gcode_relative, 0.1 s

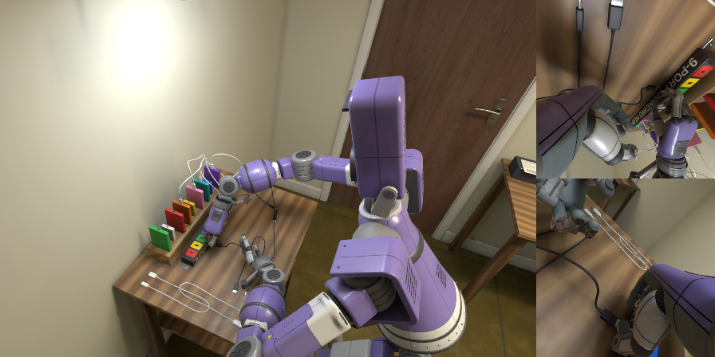R 581 -11 27, 11 4 -99, -9 100 3, 13, tips 17 27 107, 17 67 108, 7 43 74, -10 40 66. L 459 0 113, 74 -61 28, -10 31 94, 20, tips 15 -29 125, 24 -64 125, 6 -64 125, -10 -40 66. Base. Camera 175 666 1049, 24 -71 -66, -92 -38 8

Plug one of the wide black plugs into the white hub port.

T1 G91 G1 X-2.0 Y-1.0 Z-5.8 A0.1 B-0.1 C-0.2 S13.5
T2 G91 G1 X0.0 Y0.0 Z0.0 A0.0 B0.0 C0.0 S19.9
